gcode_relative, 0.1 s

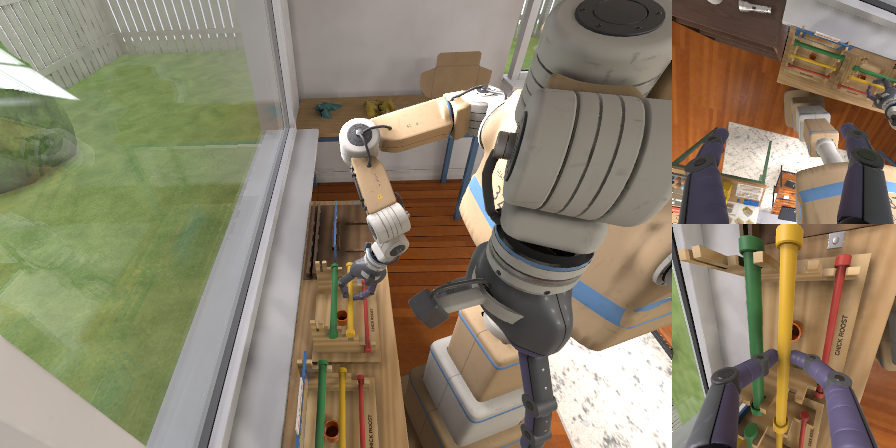R 382 -188 1017, 38 -13 -91, -87 29 -41, 9, tips 0 -13 146, 0 13 146. L 389 243 1462, 0 0 -100, 0 -100 0, 126, tips 0 75 146, 0 -74 147. Base. Camera 562 361 1800, -19 -72 -67, -95 30 -4

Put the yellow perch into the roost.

T1 G91 G1 X-0.1 Y0.0 Z-4.3 A0.0 B0.0 C0.0 S0.0
T2 G91 G1 X0.0 Y-0.7 Z0.1
